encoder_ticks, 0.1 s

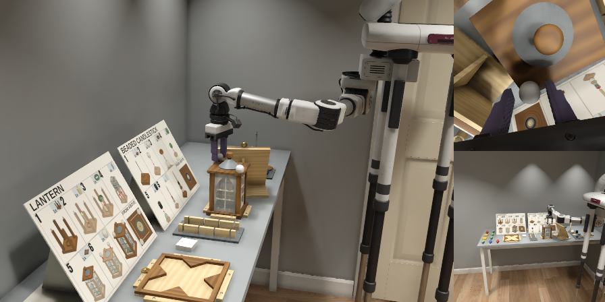R joints -77 89 81 80 92 99 -163, 707 366 184, -1 0 -100, 33 94 -1, 44. Torso joints 674. Base. Camera 332 1921 672, 21 -94 -28, -97 -23 3
1167,3061,2967,2955,3099,3178,195,44,674,0,0,2048

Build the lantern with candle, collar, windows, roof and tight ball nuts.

1166,3060,2968,2955,3100,3177,193,23,674,0,0,2048
